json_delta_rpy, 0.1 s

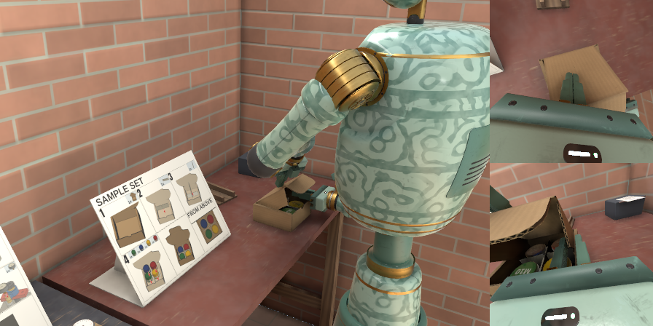R 445 -135 76, 97 26 -2, 26 -97 0, 16. L 446 -42 139, 45 -12 -88, -24 -97 1, 0. Base. Camera -507 1050 784, 67 -65 -37, -69 -72 1

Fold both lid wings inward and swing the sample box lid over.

{"right": {"position": {"x": -7.0, "y": -2.5, "z": 0.3}}, "left": {"position": {"x": -0.4, "y": -0.3, "z": -0.1}, "grip": 0.05}}
